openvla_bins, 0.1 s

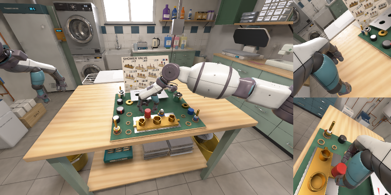R 6 73 628, 1 84 55, -100 -2 4, 25, tips 21 26 153, 22 89 155, 9 54 93. L -412 -21 486, 0 83 55, 0 55 -83, 75, tips 21 -11 154, 30 -105 155, 6 -106 154. Base. Head -10 33. Camera 482, 0 -84 -54

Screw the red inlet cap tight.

128 129 128 128 98 109 52 128 129 128 128 128 128 128 128 128 128 128 128 128 128 128 161 128 128 128 128 128 128 128 128 128 128 128 128 128 128
